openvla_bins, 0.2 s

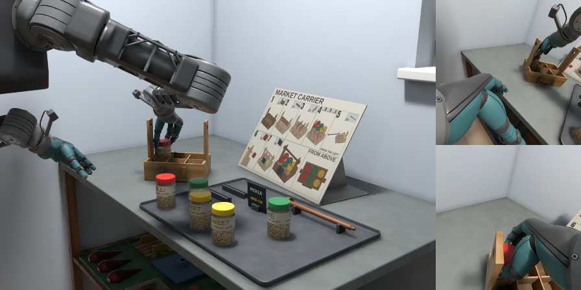R -180 -9 1526, -26 88 40, 52 -22 83, 44, tips 15 16 124, 24 74 125, 6 76 125, -10 42 56. L -359 73 1279, 69 71 15, 11 10 -99, 96, tips 15 12 123, 21 -106 124, 4 -106 125, -13 -107 122. Base. Camera 474, 0 -97 -25

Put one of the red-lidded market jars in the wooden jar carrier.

128 131 129 128 128 128 78 128 128 128 128 128 128 128 128 128 128 128 128 128 128 128 128 128 128 255 128 128 128 128 128 128 128 128 128 128 128 128 128 128 128
